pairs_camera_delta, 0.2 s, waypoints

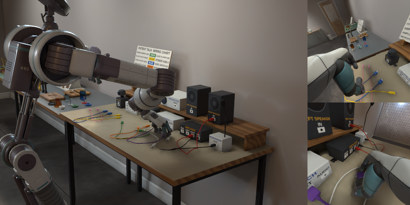R 59 191 2251, 26 83 49, 71 18 -68, 18, tips 24 31 134, 25 85 135, 9 54 93. L -382 -127 2550, 20 90 39, 59 21 -78, 20, tips 24 -30 134, 25 -87 135, 8 -54 93. Base. Camera 1571, 0 -97 -26

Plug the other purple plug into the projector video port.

R: position x=-13 y=-2 z=+10 grip=-1 thumb thumb_x=+0 thumb_y=+0 thumb_z=+0 index index_x=+0 index_y=+0 index_z=+0 middle middle_x=+0 middle_y=+0 middle_z=+0 | L: position x=+0 y=+0 z=+0 thumb thumb_x=+0 thumb_y=+0 thumb_z=+0 index index_x=+0 index_y=+0 index_z=+0 middle middle_x=+0 middle_y=+0 middle_z=+0 | base forward=+0 left=+0 turn_left=+0.0
